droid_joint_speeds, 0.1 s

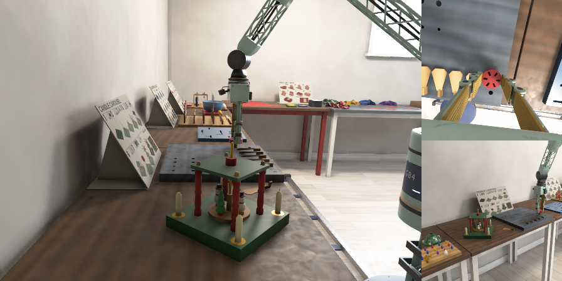R joints 26 45 100 0 35 -27, 747 -345 81, 0 0 -100, 3 -100 0, 59. Torso joints 149. Camera 917 1035 381, -4 -97 -22, -100 3 3

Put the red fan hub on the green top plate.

[0.00, -0.06, -0.01, 0.00, 0.06, 0.00, 0.72, 0.000]
